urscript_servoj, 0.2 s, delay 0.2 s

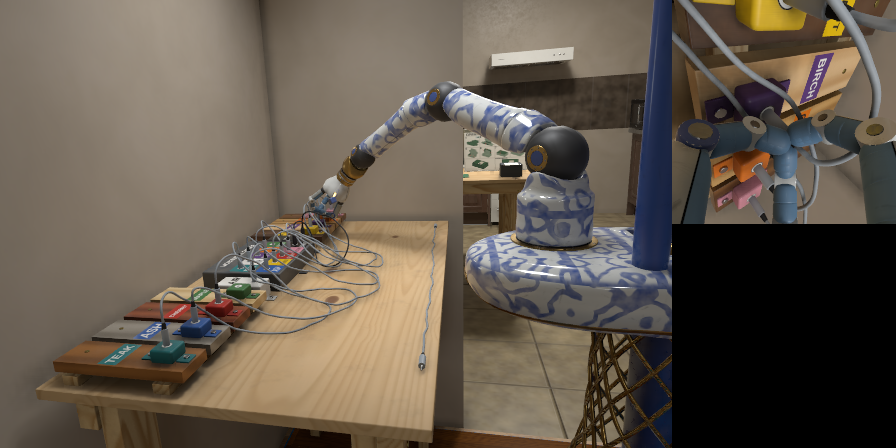R joints 50 64 19 60 15 19 -37, 680 -448 84, 66 -19 -72, 66 -31 69, 1, tips 0 -4 129, 10 6 133, -9 6 132. Torso joints 579. Base. Camera 249 987 395, 25 -94 -23, -97 -24 -6
servoj([0.8807, 1.1173, 0.3254, 1.0535, 0.2566, 0.3318, -0.6544])
rq_move(253)
set_thumb([0.000, -0.004, 0.129])
set_index([0.010, 0.006, 0.133])
set_middle([-0.009, 0.006, 0.132])
set_torso([0.579])
set_base([0.000, 0.000, 0.0000])

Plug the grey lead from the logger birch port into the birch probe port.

servoj([0.8748, 1.1153, 0.3163, 1.0449, 0.2550, 0.3500, -0.6450])
rq_move(255)
set_thumb([0.000, 0.001, 0.125])
set_index([-0.008, -0.005, 0.119])
set_middle([0.007, -0.004, 0.119])
set_base([0.000, 0.000, -0.0004])
